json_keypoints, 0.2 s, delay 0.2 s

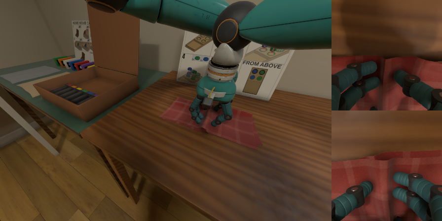R 474 67 18, 9 2 -100, -3 100 2, 26, tips 0 -27 145, 12 17 146, -12 15 147. L 559 68 17, -8 0 -100, 4 -100 -1, 20, tips 0 18 145, 12 -21 146, -12 -17 146. Base. Head 30 38. Camera 180 43 261, 68 39 -62, 50 -87 0
{"right": {"points": [463.5, 64.0, 137.2, 474.6, 43.7, 17.3, 473.1, 89.9, 18.2], "thumb": [0.0, -27.2, 145.3], "index": [11.5, 17.1, 146.4], "middle": [-11.5, 15.3, 146.8]}, "left": {"points": [567.8, 67.1, 137.1, 559.5, 47.5, 17.3, 557.9, 87.8, 17.6], "thumb": [0.0, 18.3, 145.3], "index": [11.5, -21.2, 145.9], "middle": [-11.5, -16.9, 146.4]}, "base": [0.0, 0.0, 0.000], "head": [0.524, 0.665]}

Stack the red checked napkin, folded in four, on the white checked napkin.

{"right": {"points": [463.9, 63.1, 133.2, 474.5, 46.8, 13.1, 473.3, 86.0, 14.1], "thumb": [0.0, -27.3, 145.5], "index": [11.5, 10.5, 146.4], "middle": [-11.5, 7.0, 146.8]}, "left": {"points": [568.1, 68.6, 131.7, 558.7, 55.5, 12.0, 557.6, 83.9, 12.3], "thumb": [0.0, 11.7, 145.3], "index": [11.5, -16.1, 146.5], "middle": [-11.5, -10.1, 146.4]}, "base": [0.0, -0.2, 0.000], "head": [0.522, 0.665]}
